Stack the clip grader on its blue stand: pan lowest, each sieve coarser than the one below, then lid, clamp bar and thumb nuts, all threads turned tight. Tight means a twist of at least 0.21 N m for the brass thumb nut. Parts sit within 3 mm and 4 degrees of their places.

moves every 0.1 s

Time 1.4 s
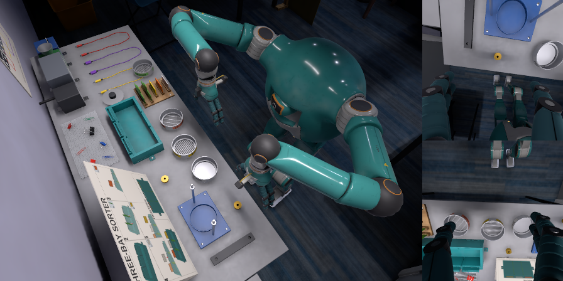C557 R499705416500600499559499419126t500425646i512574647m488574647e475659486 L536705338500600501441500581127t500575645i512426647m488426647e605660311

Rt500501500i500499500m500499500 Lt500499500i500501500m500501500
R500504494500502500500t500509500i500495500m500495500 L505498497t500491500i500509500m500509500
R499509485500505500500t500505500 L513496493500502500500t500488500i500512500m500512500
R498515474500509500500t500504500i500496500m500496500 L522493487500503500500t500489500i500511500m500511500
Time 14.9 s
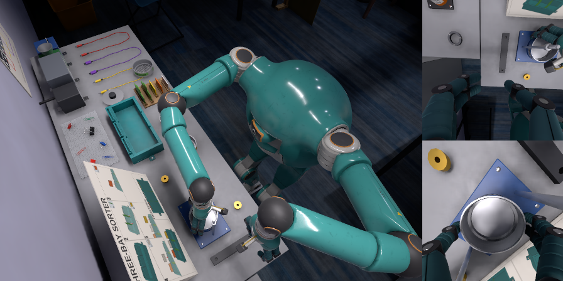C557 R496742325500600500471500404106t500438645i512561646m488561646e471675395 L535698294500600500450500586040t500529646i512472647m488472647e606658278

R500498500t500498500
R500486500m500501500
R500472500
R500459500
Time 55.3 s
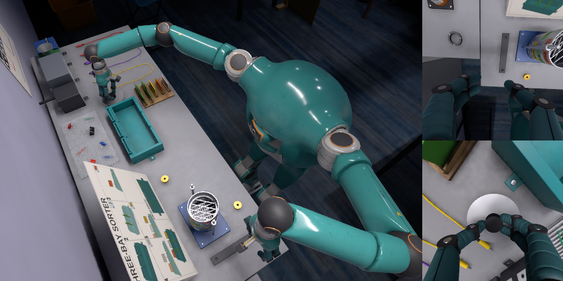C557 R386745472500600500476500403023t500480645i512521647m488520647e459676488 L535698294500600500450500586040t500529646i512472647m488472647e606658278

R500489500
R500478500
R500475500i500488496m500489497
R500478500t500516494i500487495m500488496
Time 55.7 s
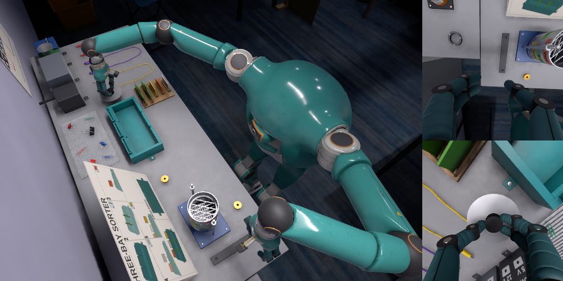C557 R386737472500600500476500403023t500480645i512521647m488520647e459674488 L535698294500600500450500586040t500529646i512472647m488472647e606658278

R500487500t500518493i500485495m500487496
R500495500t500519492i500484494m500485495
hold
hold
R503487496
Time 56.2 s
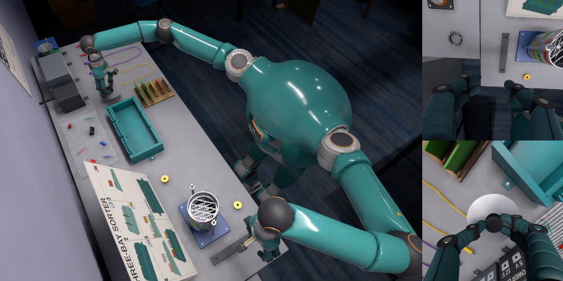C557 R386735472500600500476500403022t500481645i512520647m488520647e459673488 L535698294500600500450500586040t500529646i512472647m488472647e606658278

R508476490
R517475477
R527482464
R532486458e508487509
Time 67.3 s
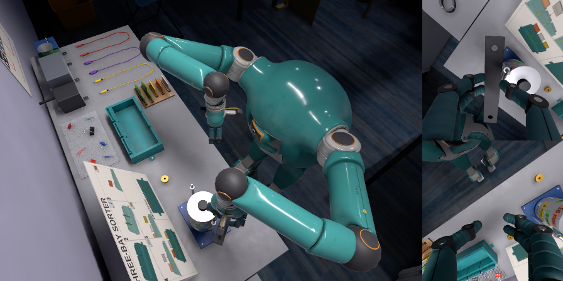C557 R506698384500600500500500400037t500473646i512527647m488527647e456652438 L513699312500600500405500531022t500519645i512480646m488480646e580656281

L494498511500482501500e493494504
L494498512500482501500e493491505
L494498512501482500500
L494499511501481500500
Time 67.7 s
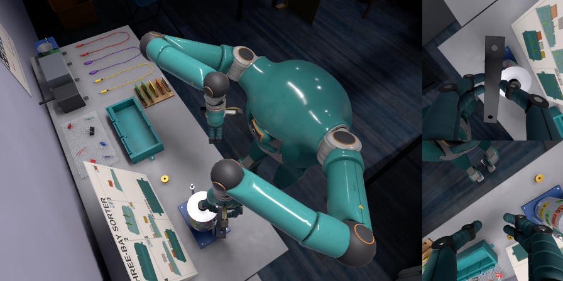C557 R506698384500600500500500400037t500473646i512527647m488527647e456652438 L511698317500600500400500505022t500519645i512480646m488480646e576654283

L494500511500481500500
L494500511500482500500
L494501512500482500500
L494502512500482500500
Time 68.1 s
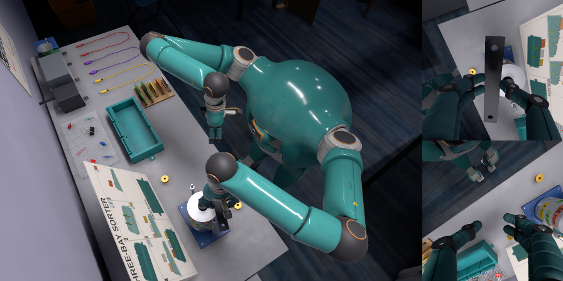C557 R506698384500600500500500400037t500473646i512527647m488527647e456652438 L508698322500600500403500477022t500519645i512480646m488480646e572652285

L494502511500482501500
L495501511500482501500
L496501509500486500500
L497501506500490500500
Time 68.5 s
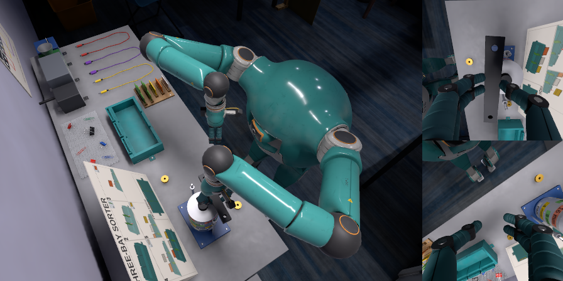C557 R506698384500600500500500400037t500473646i512527647m488527647e456652438 L506699327500600500411500454022t500519645i512480646m488480646e569651287

L498500503
hold
L500500500501500500500
hold
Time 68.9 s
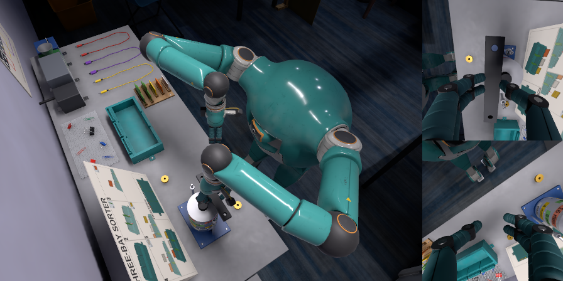C557 R506698384500600500500500400037t500473646i512527647m488527647e456652438 L506699327500600500414500450022t500519645i512480646m488480646e568651287

hold
hold
L491502497499499500500
L482504493
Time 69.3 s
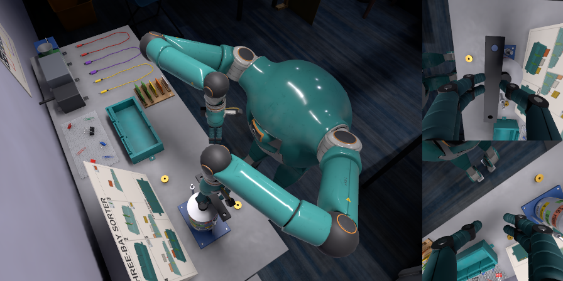C557 R506698384500600500500500400037t500473646i512527647m488527647e456652438 L504700327500600500414500449022t500519645i512480646m488480646e567651288

L480506493500499500500
L484507495
L492508497
L498509499
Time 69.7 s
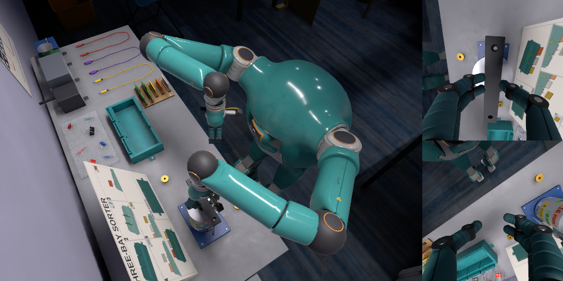C557 R506698384500600500500500400037t500473646i512527647m488527647e456652438 L498703325500600500414500448022t500519645i512480646m488480646e563654289

L500510500
L500511500e500500500
L500512500e500503499
L500511500e501504498
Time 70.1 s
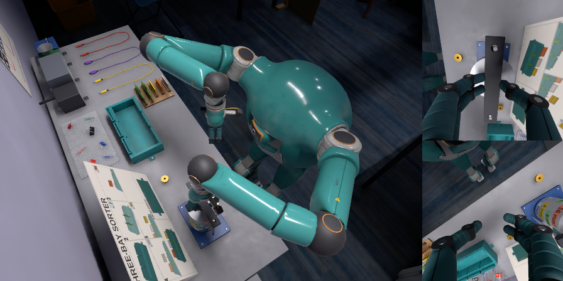C557 R506698384500600500500500400037t500473646i512527647m488527647e456652438 L497707324500600500414500448022t500519645i512480646m488480646e563655288

L500507500
hold
hold
Lt500483494i500515495m500515495
L500500500t500494498i500505498m500505498
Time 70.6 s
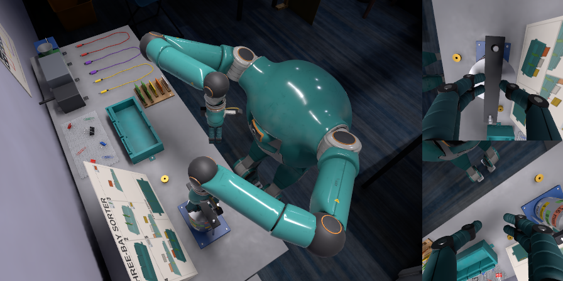C557 R506698384500600500500500400037t500473646i512527647m488527647e456652438 L497709324500600500414500448023t500520645i512480646m488480646e563655288

Lt500501500i500499500m500499500
Lt500502500i500498500m500498500
Lt500503500i500497500m500497500
L500497500t500503500i500496500m500496500
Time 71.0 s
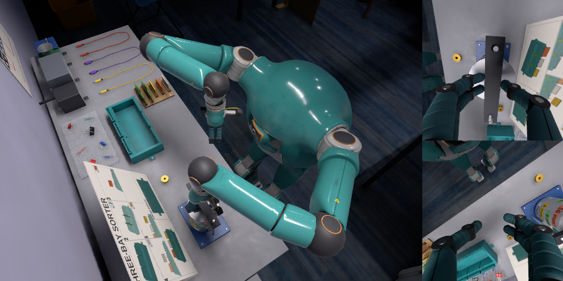C557 R506698384500600500500500400037t500473646i512527647m488527647e456652438 L497709324500600500414500448028t500523645i512478647m488478647e563655288

L501485500
L504475502500498500500t500502500
L519480509500492500500
L535494516500485500500t500504500i500497500m500497500
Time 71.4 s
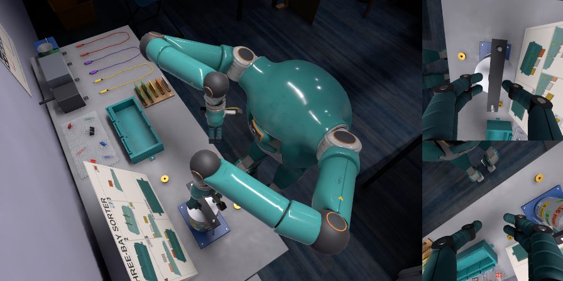C557 R506698384500600500500500400037t500473646i512527647m488527647e456652438 L501702326500600500417500444034t500525645i512475647m488475647e565652288

L542511519500483500500
L542525518501483500500
L536537516501485499500e517506491
L530544514501487499500
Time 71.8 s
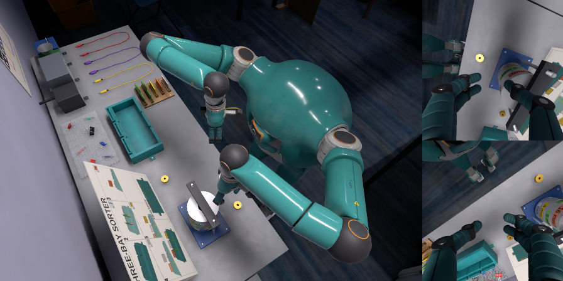C557 R506698384500600500500500400037t500473646i512527647m488527647e456652438 L518711334499600500433499426040t500529646i512472647m488472647e575652284

L525548511500489499500
L521548509500491500500
L514541506501495500500
L507530503501498500500
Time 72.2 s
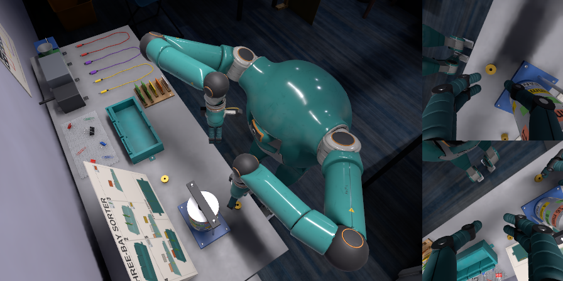C557 R506698384500600500500500400037t500473646i512527647m488527647e456652438 L527731338500600500444500417040t500529646i512472647m488472647e575660282

L502516501
hold
hold
L500500500
L500500500
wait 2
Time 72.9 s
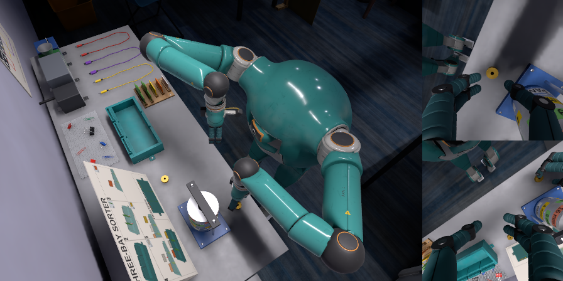C557 R506698384500600500500500400037t500473646i512527647m488527647e456652438 L527735338500600500444500417040t500529646i512472647m488472647e575662281

L500509500
L501519500e496506500
L502525500
L501524500
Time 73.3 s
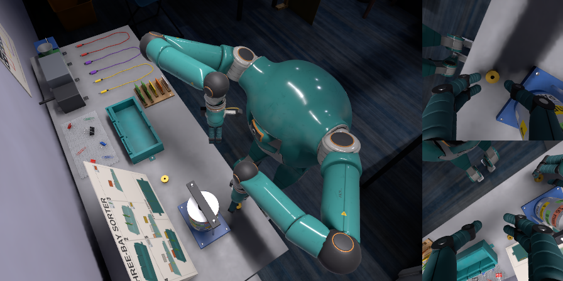C557 R506698384500600500500500400037t500473646i512527647m488527647e456652438 L528741338500600500444500417040t500529646i512472647m488472647e573665281

L501520500
L500513500
L500507500
hold
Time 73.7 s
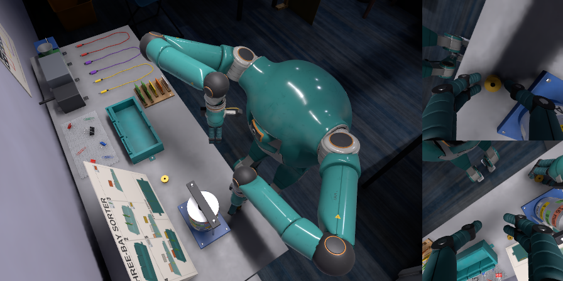C557 R506698384500600500500500400037t500473646i512527647m488527647e456652438 L528748338500600500444500417040t500529646i512472647m488472647e572669281

hold
Lt500496500i500504500m500504500
Lt500495500i500505500m500505500
Lt500495500i500505500m500505500
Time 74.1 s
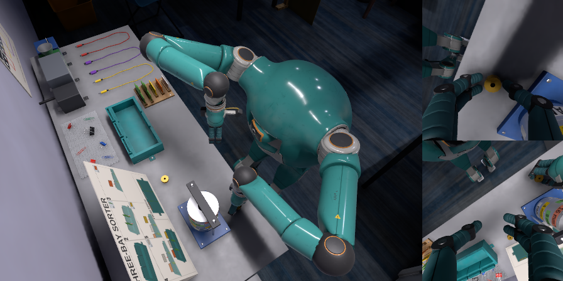C557 R506698384500600500500500400037t500473646i512527647m488527647e456652438 L528748338500600500444500417033t500525645i512476647m488476647e572669281

Lt500495500i500505500m500505500
Lt500495500i500505500m500505500
Lt500495500i500505500m500505500
Lt500495500i500505500m500505500
Lt500499500i500501500m500501500
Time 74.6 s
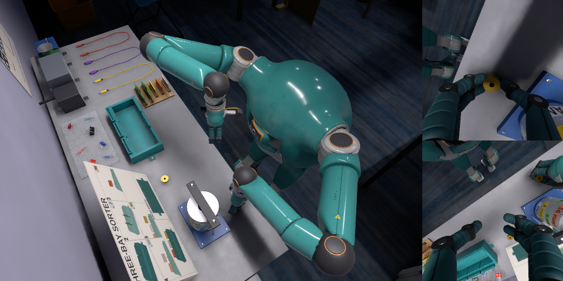C557 R506698384500600500500500400037t500473646i512527647m488527647e456652438 L528748338500600500444500417023t500521646i512481647m488480647e572669281

Lt500495498i500504499m500504499
Lt500490496i500507497m500507497
L500498500t500488496i500508497m500509497
L500489500t500489496
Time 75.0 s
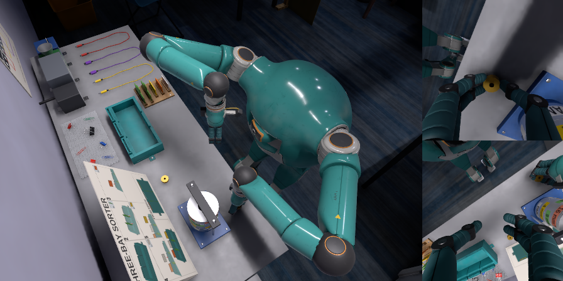C557 R506698384500600500500500400037t500473646i512527647m488527647e456652438 L528747338500600500444500417021t500519645i512482647m488481647e572669281

L500479500t500489496i500508497m500509497
L500475500
L500478500
L500487500
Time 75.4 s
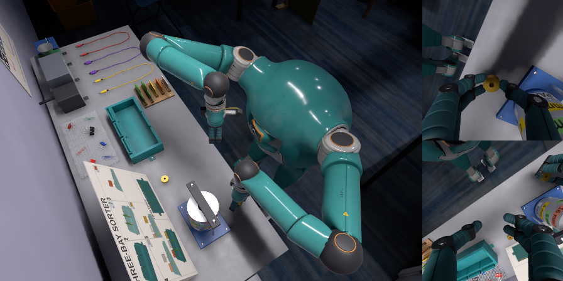C557 R506698384500600500500500400037t500473646i512527647m488527647e456652438 L528738338500600500444500417021t500519645i512482646m488481647e574664281

hold
hold
hold
L498487499500499500500
L495472496500497500500e506482503
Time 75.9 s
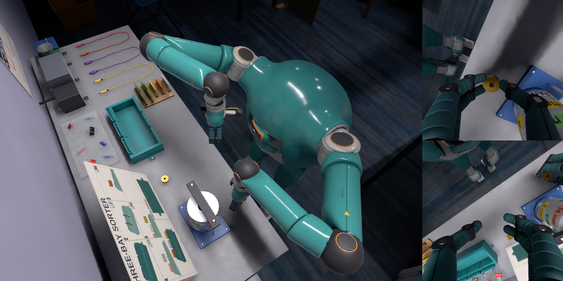C557 R506698384500600500500500400037t500473646i512527647m488527647e456652438 L528735338500600500444500417021t500519645i512482646m488481647e575662281

L488462488500493500500
L481458481500489500500
L477457477500487500500
L475458475500487500500
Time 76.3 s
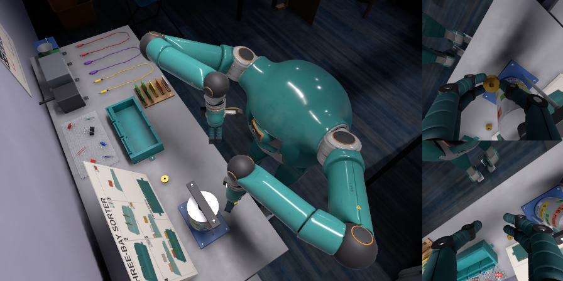C557 R506698384500600500500500400037t500473646i512527647m488527647e456652438 L521718330500600500457500410021t500519645i512482646m488481647e578655282

L475458475500486500500
L475460475499485500500
L472467472499484500500
L471477471500484500500e487492508
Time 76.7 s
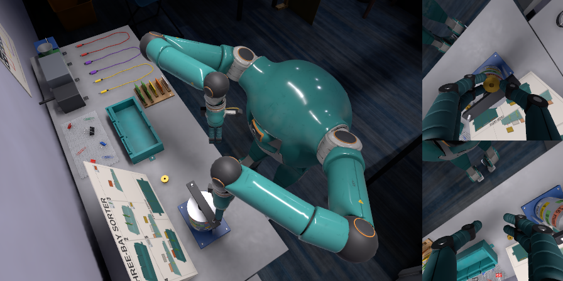C557 R506698384500600500500500400037t500473646i512527647m488527647e456652438 L509701319500600500477500403021t500519645i512482646m488481647e576650285

L476490476500487500500
L484500484499491500500
L492504492499495500500
hold
